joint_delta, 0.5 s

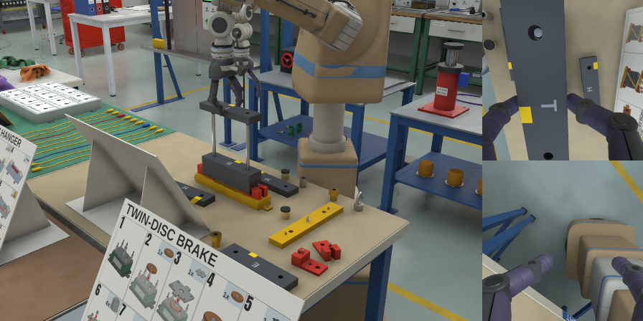R joints 106 54 -126 123 -66 -4 -25, 303 -347 946, 0 0 -100, -100 0 0, 64, tips 0 -19 146, 0 62 147. L joints 121 31 -113 126 -70 18 51, 316 220 1065, -1 0 -100, 66 75 -1, 43, tips 0 10 145, 0 -50 147. Torso joints 587. Base. Camera 181 1571 1510, 6 -91 -40, -100 -6 -1

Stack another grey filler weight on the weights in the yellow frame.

R500500500499500500499500t500500499i500500500 L433499475491521427487485t500472483i500548489 B500500500
